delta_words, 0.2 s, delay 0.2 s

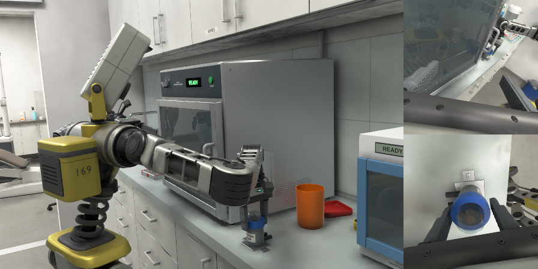R 134 429 1027, 0 100 0, -82 0 -57, 66. L -233 189 1403, 84 33 -44, -45 -5 -89, 110. Base. Camera 499, -1 15 99, 100 6 0

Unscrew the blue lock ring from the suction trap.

R right 1 cw 5 close 18 L right 0
